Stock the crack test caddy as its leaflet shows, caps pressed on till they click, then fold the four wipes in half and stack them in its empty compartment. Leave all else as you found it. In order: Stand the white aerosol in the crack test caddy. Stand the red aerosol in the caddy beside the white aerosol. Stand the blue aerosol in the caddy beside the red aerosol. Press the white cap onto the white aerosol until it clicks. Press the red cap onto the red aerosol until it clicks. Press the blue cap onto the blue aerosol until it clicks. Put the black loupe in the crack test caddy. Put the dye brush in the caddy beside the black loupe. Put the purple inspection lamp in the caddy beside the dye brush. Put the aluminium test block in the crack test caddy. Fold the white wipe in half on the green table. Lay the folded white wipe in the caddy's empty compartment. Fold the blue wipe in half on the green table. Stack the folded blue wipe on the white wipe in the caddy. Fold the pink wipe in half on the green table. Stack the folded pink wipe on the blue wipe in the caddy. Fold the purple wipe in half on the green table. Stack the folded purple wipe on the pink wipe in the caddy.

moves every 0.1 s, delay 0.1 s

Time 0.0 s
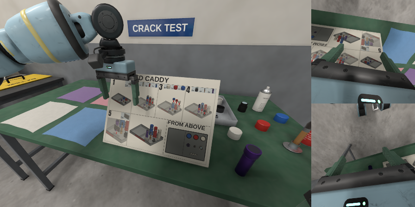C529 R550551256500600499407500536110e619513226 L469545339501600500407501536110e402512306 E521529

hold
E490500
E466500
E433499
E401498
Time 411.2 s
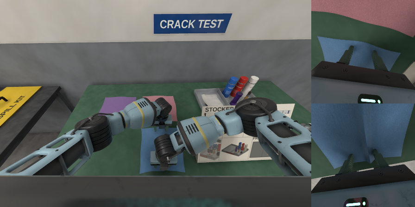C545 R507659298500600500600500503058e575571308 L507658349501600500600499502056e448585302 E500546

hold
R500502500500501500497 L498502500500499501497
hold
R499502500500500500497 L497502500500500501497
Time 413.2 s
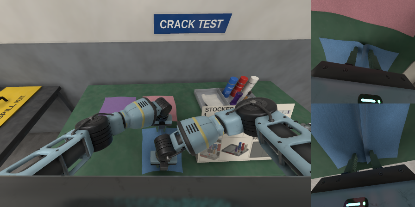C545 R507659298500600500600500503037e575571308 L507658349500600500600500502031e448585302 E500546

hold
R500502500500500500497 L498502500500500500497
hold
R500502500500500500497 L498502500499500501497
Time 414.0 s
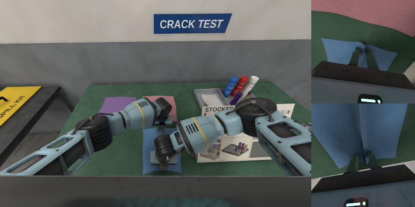C545 R507659298500600500600500503028e575571308 L507658349500600500600500502022e448585302 E500546

hold
R500502500500500500497 L498502501500500501497
hold
R500502500500500500497 L498502501500500501497
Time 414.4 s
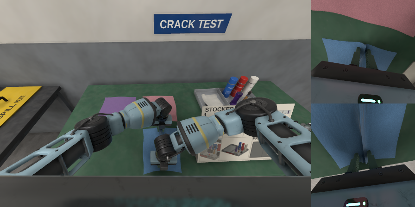C545 R507659298500600500600500503025e575571308 L507658349501600500600499503017e448585302 E500546

R500502500500500500490 L498502500500500500491
R500502500500500500490 L498502500500500500493
R500502499500500500492
R501502499500500500493 L499502501500499501495
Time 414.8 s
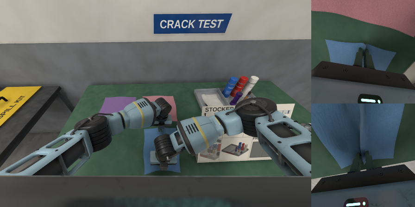C545 R507659298500600500600500503015e575571308 L507658349501600500600499502006e447585302 E500546

hold
R501503499499500500500 L500502501500500500500
hold
hold
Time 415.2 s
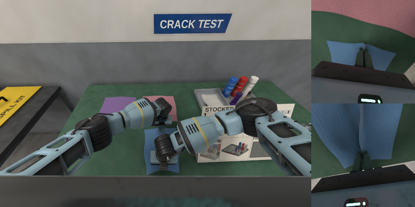C545 R507659298500600501600500503007e576571308 L507658349500600500600500502003e448585302 E500546

R501495499 L500494501
R501487498 L500486500
R500479498500500500495e502486504 L500478500
R500475497e502482504 L499475498
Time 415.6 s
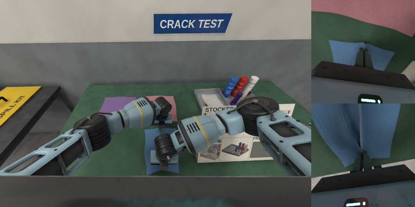C545 R507656298500600500600500503005e576569308 L507655348500600500600500502003e446584302 E500546

R501471494500500499500 L500471495500500499500
R501469491499500497500 L501469491500500497500
R502469487499500496500 L500469488499500496500
R502468486500500496500 L500468486499500496500
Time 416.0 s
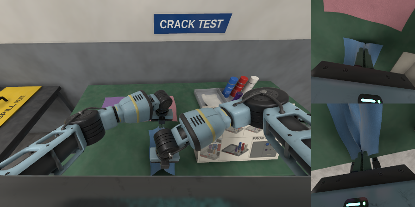C545 R507646296501600501600499503004e577562310 L507645347501600501600499502003e440581305 E500546

R502468486500500496500 L501468486500500496500
R502469486499500496500 L502470486500500497500
R502475489499500496500e493483503 L501476489499500497500
R501483493e494486502 L500483493
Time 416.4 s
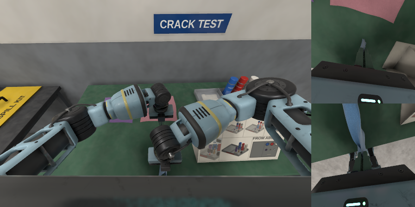C545 R508632290507600501600493503004e575554312 L507631341507600501600493502003e433578306 E500546

R500492496500500499500 L500492497500500499500
hold
hold
L500500500
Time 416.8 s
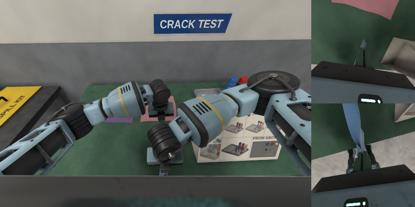C545 R508625288509600500600491502004e574551312 L507625339510600500599490502003e431577307 E500546

R500500500
hold
hold
hold
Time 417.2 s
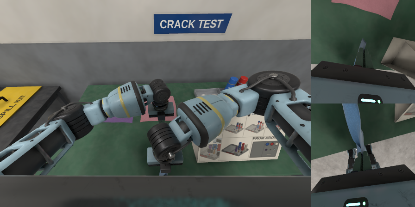C545 R508625288509600500600491503004e574551312 L507625339510600500599490502003e431577307 E500546

hold
hold
hold
R506503497500500498500 L506503497500500498500
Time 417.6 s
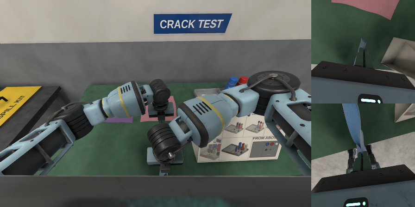C545 R508625288509600500600491503004e574551312 L507625339510600500599490502003e431577307 E500546

R513505494500500497500 L513506494500500497500
R519508491500500495500 L520508491500500496500e508505499
R523510489500500494500 L523509490500500494500e508506498
R518514489500500493500 L517513490500500493500
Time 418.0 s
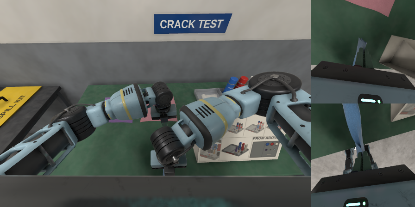C545 R513627285514599501599486503004e575551312 L512627336514599500599486502003e434578306 E500546

R508515492500500493500 L509516491501500493500
R497516495500500493500 L497517494501500493500
R489515498500500494500 L489515498500500494500
R485514499500500495500 L485513500500500495500
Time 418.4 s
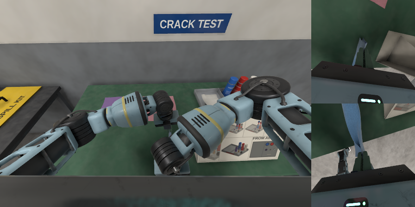C545 R517634282523597501597477503004e571555312 L516633332523597501597477502003e431584304 E500546

R485513499500500495500 L485514500500500495500
R486513500500500495500 L486514499500500495500
R486513500500500496500 L485514499500500495500
R486513499500500496500 L485513499500500495500
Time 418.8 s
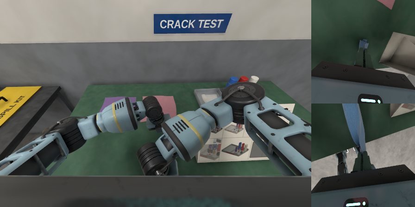C545 R511640282531595501595469503004e560560312 L510639332531595501595469502003e423588300 E500546

R485514499500500495500 L485513500500500495500
R485514500500500495500 L486514499500500496500
R485513500501500496500 L485514500500500496500
R486513499501500496500 L485514500500500495500
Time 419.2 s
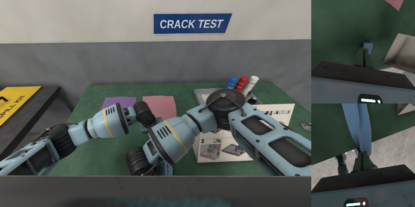C545 R506645281537593501593463503004e550565310 L504644332537593501593463502003e415592296 E500546

R486513500500500495500 L485513500500500495500
R485513500500500495500 L485513499500500495500
R485513500500500496500 L486513499500500495500
R487511499500500496500 L488512499500500496500
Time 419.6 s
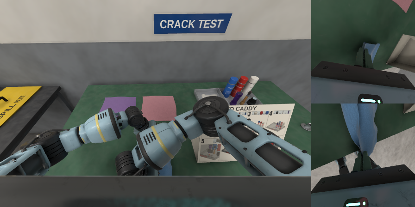C545 R498651281544590501590456502004e540570307 L497650332544590501590456502003e407595291 E500546

R490509499500500497500 L490509500500500497500
L494505500
R498502500
hold
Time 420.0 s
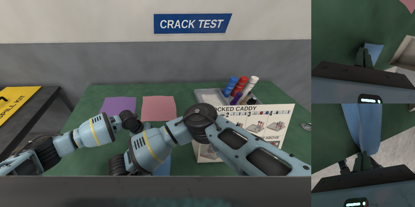C545 R494655281548588501588452502004e534573304 L493654332548588501588452502003e404596287 E500546

R500500500
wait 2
L500500500
L499500500
hold
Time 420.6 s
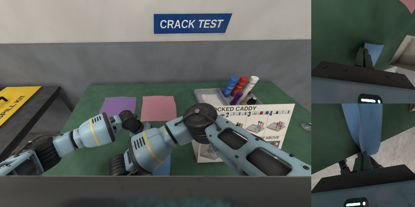C545 R494655281547588501588453502004e534573303 L493654332548588501588452502003e403596287 E500546

hold
hold
R499499500500500500517 L499500500500500500511
R497498500500500500528 L497499500500500500524
R496496500 L496498500
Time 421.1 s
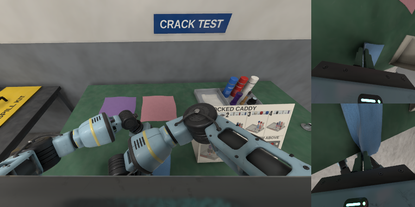C545 R494655281547588501588453502012e534573303 L492654332548588501588452502012e403596287 E500546

R496493500500500499511 L495497500500500500506
R495486500 L494495500
R495480501500500500505 L493491500500500500506
R503480503500500503500 L491485499
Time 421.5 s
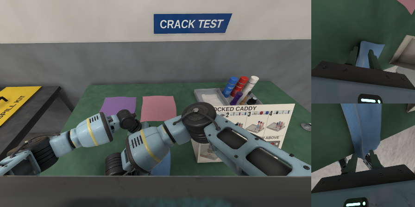C545 R492651281548588501588452502037e532571303 L490653332548588501588452502032e401595287 E500546

R515483506500500507504 L488482499500500500503
R530487511500500510500 L486484499500497499500
R541490514500501512505 L486488499501494499500
R547492515500501514500 L484493498502489498500
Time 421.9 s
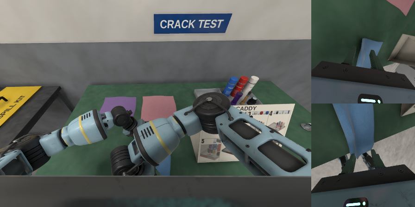C545 R496644283542591501591458502046e544565309 L486647332548588502588452503041e396592286 E500546

R548492515500500514504e577481504 L482495497502485498505
R548492514499500514500e579481496 L480497496503483498500
R547491514499500514503e580482486 L480498497503483497503
R544492514500500513500e575485479 L479500496503482497500
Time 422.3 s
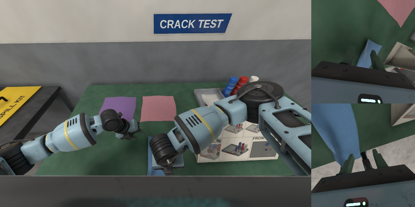C545 R518640290519598501598481502055e576558311 L477643331549586515584449520046e387592279 E500546

R538492513500500511500 L479497497503482497500
R528495508500500508500 L478498495503482497500
R518496506500500505500 L478497496503482497505
R509499503500501502500 L478498496503483497500
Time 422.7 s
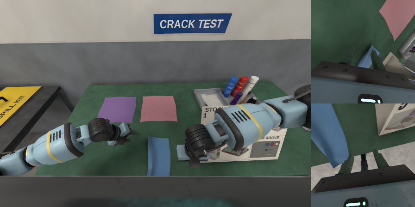C545 R534637295502600500600498502058e604552301 L468643329546583532573444539049e378592268 E500546

R503500501 L478498497503483497500
R500500500500500500500 L477498497503482498500
L477498496503482498505
L478498495503482497500
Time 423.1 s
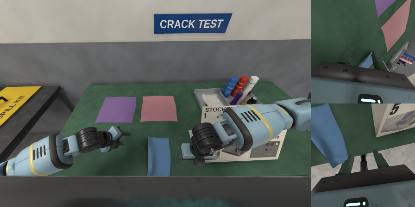C545 R537637296500600500600500501058e608552299 L458642327539579547559440554054e373592258 E500546

L477498496503482497503
L476498496503482498500
L477498496503482498500
L477498495503482497500
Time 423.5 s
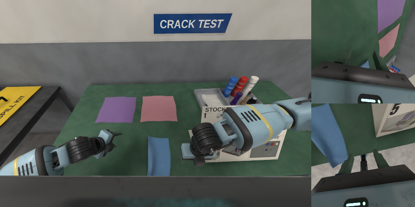C545 R537637296500600500600500501058e608552299 L448641325528576559540435565062e369592249 E500546

L477498495503482497505
L477498495503482498500
L477498495503483498500
L478498495502484498500
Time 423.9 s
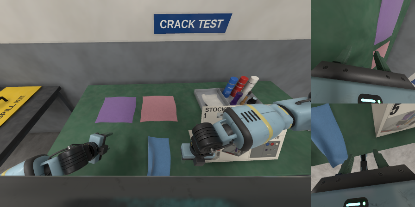C545 R537637296500600500600500501058e608552299 L438640323514572568519431570067e367592242 E500546

L481499496502486498503
L486499497502490498500
L491499498501493499500
L496500499
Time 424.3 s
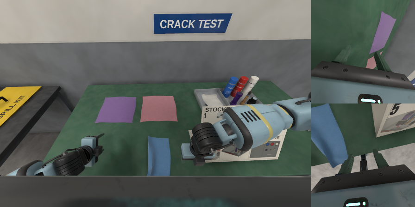C545 R537637296500600500600500501058e608552299 L430639321502570571502429570070e366592237 E500546

hold
hold
hold
B498496500
B496492500
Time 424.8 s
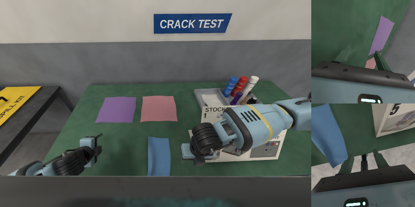C545 R537637296500600500600500501058e608552299 L429639321500570571500429570070e367592237 E500546

B494487500
B492483499
B490479499
B488475500
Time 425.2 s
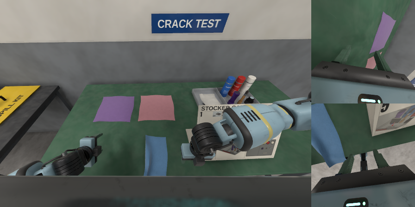C545 R537637296500600500600500501058e608552299 L429639321500570571500429570070e367592237 E500546

B487472500
B486470499
B485467499
B484465499
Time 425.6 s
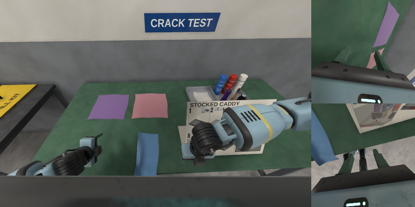C545 R537637296500600500600500501058e608552299 L429639321500570571500429570070e367592237 E500546

B483464499
B482463499
B482462499
B482462499
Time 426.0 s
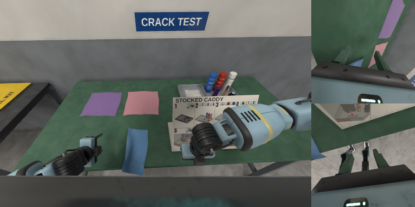C545 R537637296500600500600500501058e608552299 L429639321500570571500429570070e366592237 E500546

L500500500 B482463500
B483464500
B484466499
B485468499
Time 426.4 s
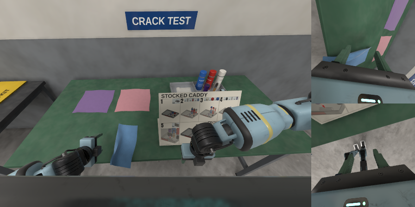C545 R537637296500600500600500501058e608552299 L429639321500570571500429570070e366592237 E500546

B486470499
B487473499
B489476500
B491479500
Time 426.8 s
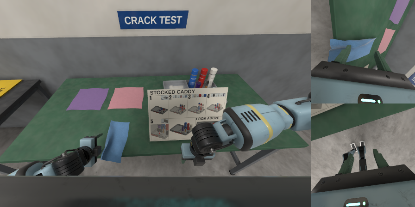C545 R537637296500600500600500501058e608552299 L429639321500570571500429570070e366592237 E500546

B492483500
B494488499
B496493500
B499497500
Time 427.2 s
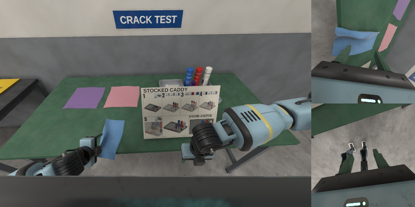C545 R537637296500600500600500501058e607552299 L429639321500570571500429570070e366592237 E500546

hold
hold
hold
hold
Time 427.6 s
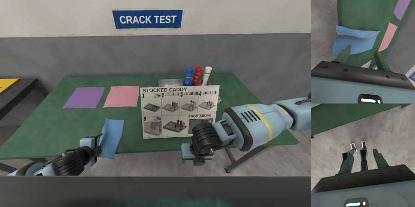C545 R537637296500600500600500501058e608552298 L429639321500570571500429570070e367592236 E500546

L501502494502500500500
L502504488505500500500
L502506481508499500500
L503508476510499500500
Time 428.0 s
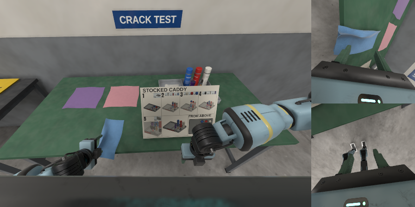C545 R537637296500600500600500501058e608552299 L429640318500568574500426568070e366592234 E500546

L504509473510499500500
L504509473511499500500
L503510475512499501500
L502512477513499501500
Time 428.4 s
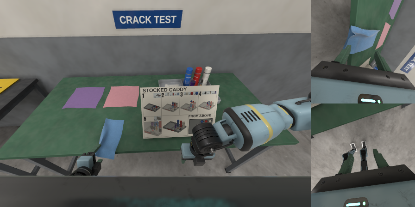C545 R537637296500600500600500501058e608552299 L430643309498558582499418558070e368594223 E500546

L502512482515499500500
L502512488516499500503
L502512493517500501500
L501513496517500501500
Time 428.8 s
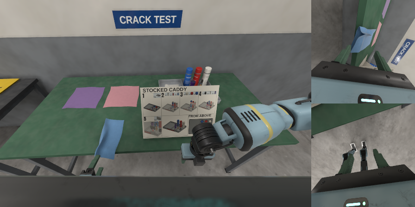C545 R537637296500600500600500501058e608552299 L431649299496537593498407537072e373598212 E500546

L500514497517501501500
L500513497517501501500
L501511498515500500500
L501508499511500500500
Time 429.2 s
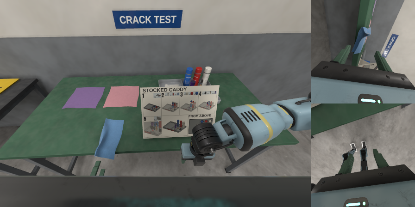C545 R537637296500600500600500501058e608552299 L431655298496516599500401516073e380604208 E500546

L500504500506500500500
L500501500
hold
hold
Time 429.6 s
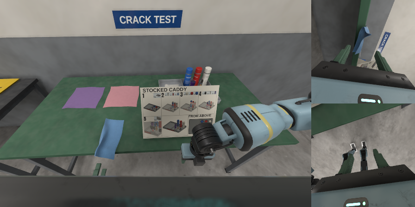C545 R537637296500600500600500501058e608552299 L432658297496502600500400502073e384608209 E500546

L500501506
L500501512500500500497
L500501516
L500501518
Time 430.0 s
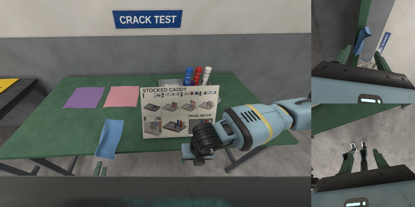C545 R537637296500600500600500501058e608552299 L432658300496502600500400502070e384608210 E500546

L500502519
L499502518500500500496
L499502515
L500501513
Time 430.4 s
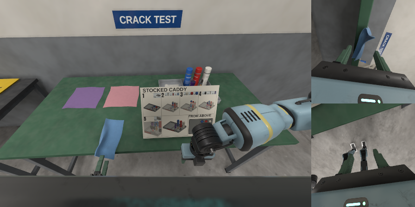C545 R537637296500600500600500501058e608552299 L432659308496502600500400502066e386611214 E500546

hold
L500500502
hold
L500500500500500500484
L500499500
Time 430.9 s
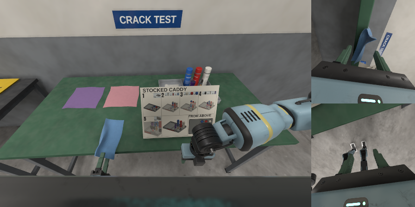C545 R537637296500600500600500501058e608552299 L431659311496502600500400502066e386611216 E500546

hold
hold
L500500500500500500486
L500499500
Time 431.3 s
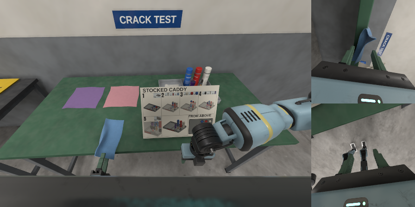C545 R537637296500600500600500501058e608552299 L432659311496502600500400502050e386611216 E500546

L500498500500500500485
L500498500
L500498500500500500488
hold
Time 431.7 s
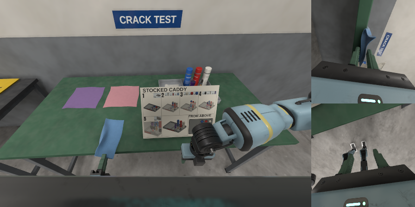C545 R537637296500600500600500501058e608552299 L432658311496502600500400502022e386611216 E500546

L500501501500500500490
L500502501
L500502500
hold
